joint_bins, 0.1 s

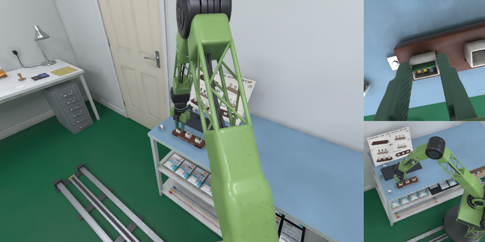R joints -5 40 113 2 28 50, 787 70 841, -1 1 -100, -72 -70 0, 32. Torso joints 593. Head -9 39. Camera 25 181 1525, 77 -12 -63, -16 -99 0

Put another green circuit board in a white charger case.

128 127 128 128 129 128 79 128 128 128
